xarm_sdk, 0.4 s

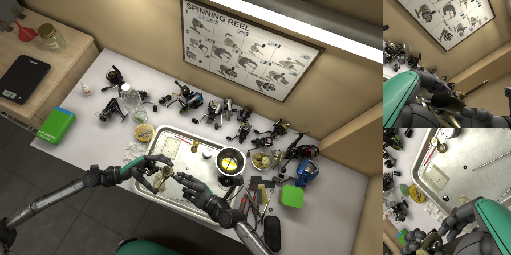R 517 9 221, 11 99 0, 30 -4 -95, 20, tips 15 29 125, 24 64 126, 6 64 125, -10 40 66, -22 39 59. L 502 60 231, -10 -99 0, -99 10 7, 85, tips 16 6 125, 24 -91 126, 5 -97 126, -10 -43 56, -22 -42 51. Base. Camera 399 -78 1039, 34 12 -93, 35 -94 0
right.set_servo_cartesian([517.4, 8.9, 221.3, -90.1, -17.4, -6.4])
right.set_gripper_position(181)
right.move_thumb(14.7, 28.7, 124.6)
right.move_index(23.9, 64.1, 125.5)
right.move_middle(6.1, 64.1, 125.0)
right.move_ring(-10.2, 40.2, 65.9)
right.move_little(-21.6, 39.0, 59.3)
left.set_servo_cartesian([501.9, 60.0, 231.4, 86.4, -86.3, -2.5])
left.set_gripper_position(749)
left.move_thumb(15.8, 6.0, 124.8)
left.move_index(23.8, -90.6, 126.1)
left.move_middle(5.4, -96.6, 126.4)
left.move_ring(-10.2, -42.7, 55.9)
left.move_little(-22.1, -42.0, 50.7)
base.move(0.0, 0.0, 0.0)

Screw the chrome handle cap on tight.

right.set_servo_cartesian([516.3, 7.6, 221.5, -90.6, -58.0, -5.8])
right.set_gripper_position(182)
right.move_thumb(14.5, 28.6, 124.6)
right.move_index(23.9, 64.0, 125.6)
right.move_middle(6.0, 64.3, 125.1)
right.move_little(-20.9, 39.1, 59.0)
left.set_servo_cartesian([501.7, 59.6, 231.9, 86.7, -86.4, -2.7])
left.set_gripper_position(614)
left.move_thumb(17.6, -27.2, 126.8)
left.move_index(23.2, -74.6, 126.0)
left.move_middle(5.9, -81.0, 125.4)
left.move_ring(-10.6, -42.2, 55.7)
left.move_little(-21.7, -42.0, 50.6)
base.move(0.0, -0.1, 0.0)
